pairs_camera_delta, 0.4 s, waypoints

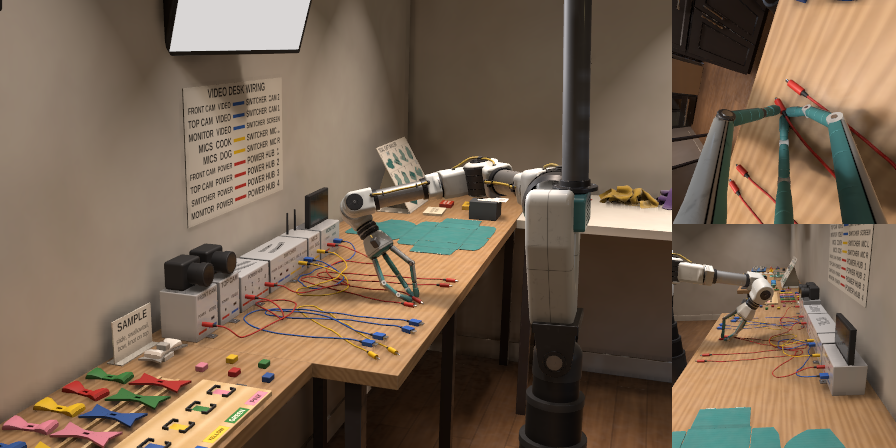R 209 198 2285, 55 82 -16, -65 54 54, 7, tips 0 -13 200, 7 6 200, -6 4 199. Base. Camera 717, 0 -98 -22

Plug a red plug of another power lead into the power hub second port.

position x=-13 y=-36 z=-11 rotation rx=+1.3 ry=-13.0 rz=+0.3 grip=-7 thumb thumb_x=+0 thumb_y=+7 thumb_z=-2 index index_x=-4 index_y=-11 index_z=-4 middle middle_x=+2 middle_y=-1 middle_z=-1 | base forward=+0 left=+0 turn_left=+0.0
